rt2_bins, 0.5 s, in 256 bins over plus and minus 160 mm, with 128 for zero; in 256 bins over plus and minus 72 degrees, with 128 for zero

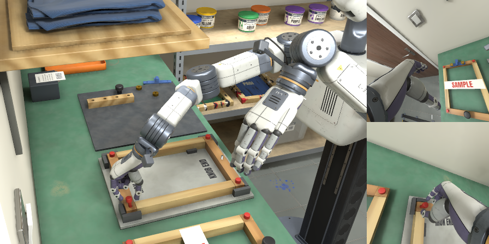R 749 -68 77, -7 16 -99, 84 -52 -14, 17, tips 15 25 124, 15 69 126, 6 43 74, -10 40 66, -21 39 60. L 611 254 412, 0 0 -100, -97 -24 0, 96, tips 15 12 123, 21 -106 124, 4 -106 125, -13 -107 122, -28 -104 102. Base. Camera 1096 750 924, -44 -70 -56, -86 50 5

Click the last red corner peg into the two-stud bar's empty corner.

0 128 128 127 128 128 128 233 128 132 128 128 123 128 128 128 128 128 128 128 128 128 128 128 128 128 128 128 128 0 128 128 128 128 128 128 128 128 128 128 128 128 128 128 128 128 128 128
